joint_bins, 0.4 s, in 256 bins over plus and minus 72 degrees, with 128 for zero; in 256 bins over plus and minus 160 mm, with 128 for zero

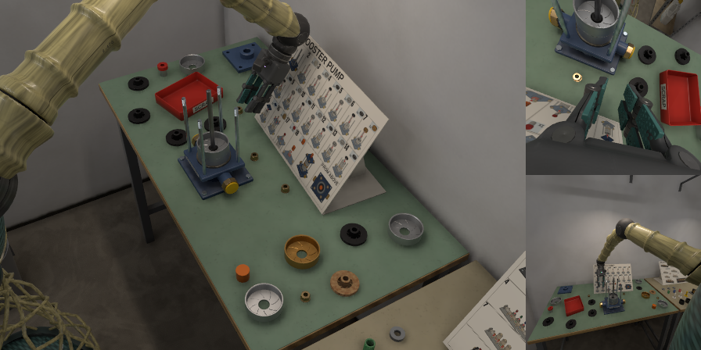R joints 114 3 -11 68 23 -77 4, 824 -283 126, -42 30 -86, 44 89 10, 30. Torso joints 704. Base. Camera -225 -954 1112, 60 36 -71, 52 -86 0

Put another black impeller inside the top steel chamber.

124 136 133 135 161 131 167 68 128 128 128 128
